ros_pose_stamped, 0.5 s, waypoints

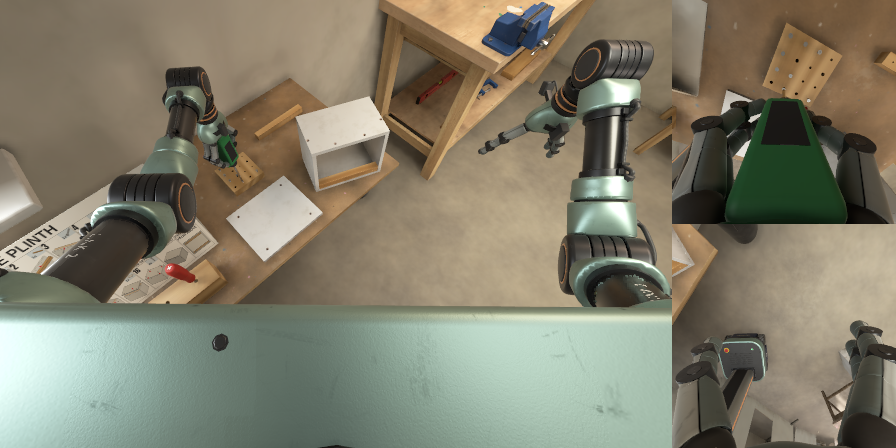R 559 -427 294, 12 0 -99, 2 -100 0, 126, tips 0 -79 143, 12 78 144, -12 78 145. L 640 321 166, 0 0 -100, 91 -41 0, 35, tips 0 26 145, 12 -26 146, -12 -26 146. Base. Camera 116 0 820, 42 0 -91, 1 -100 0
right_pose: {position: {x: 0.5594, y: -0.4270, z: 0.2943}, orientation: {x: -0.998, y: -0.009, z: -0.060, w: 0.001}}
right_gripper: {position: 0.1261}
right_thumb: {thumb_x: 0.0000, thumb_y: -0.0789, thumb_z: 0.1433}
right_index: {index_x: 0.0115, index_y: 0.0784, index_z: 0.1441}
right_middle: {middle_x: -0.0115, middle_y: 0.0783, middle_z: 0.1446}
left_pose: {position: {x: 0.6403, y: 0.3215, z: 0.1663}, orientation: {x: -0.839, y: -0.544, z: -0.002, w: 0.002}}
left_gripper: {position: 0.0349}
left_thumb: {thumb_x: 0.0000, thumb_y: 0.0263, thumb_z: 0.1446}
left_index: {index_x: 0.0115, index_y: -0.0259, index_z: 0.1459}
left_middle: {middle_x: -0.0115, middle_y: -0.0256, middle_z: 0.1462}
base: {forward: 0.0000, left: 0.0000, turn_left: 0.000}

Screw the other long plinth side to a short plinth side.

right_pose: {position: {x: 0.5589, y: -0.4269, z: 0.2948}, orientation: {x: -0.998, y: -0.009, z: -0.060, w: 0.001}}
right_thumb: {thumb_x: 0.0000, thumb_y: -0.0786, thumb_z: 0.1433}
right_index: {index_x: 0.0115, index_y: 0.0779, index_z: 0.1447}
right_middle: {middle_x: -0.0115, middle_y: 0.0778, middle_z: 0.1446}
left_pose: {position: {x: 0.6420, y: 0.3212, z: 0.2110}, orientation: {x: -0.839, y: -0.544, z: -0.002, w: 0.001}}
left_gripper: {position: 0.0200}
left_thumb: {thumb_x: 0.0000, thumb_y: -0.0151, thumb_z: 0.1208}
left_index: {index_x: 0.0115, index_y: 0.0088, index_z: 0.1310}
left_middle: {middle_x: -0.0115, middle_y: 0.0092, middle_z: 0.1312}
base: {forward: 0.0000, left: -0.0001, turn_left: 0.000}
